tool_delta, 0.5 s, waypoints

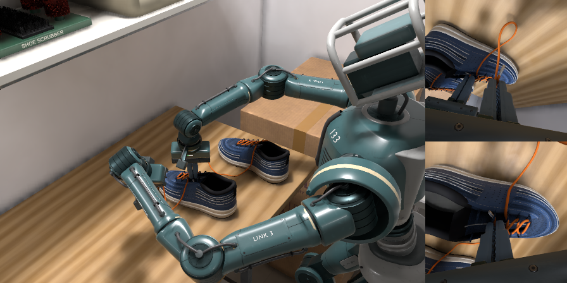R -83 811 985, 1 99 17, -100 1 1, 2. L -175 756 880, 22 80 56, -97 10 23, 3. Base. Camera 919, -2 57 82, 100 3 0

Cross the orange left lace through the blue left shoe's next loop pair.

R501500500500508498498 L500500500500500500497
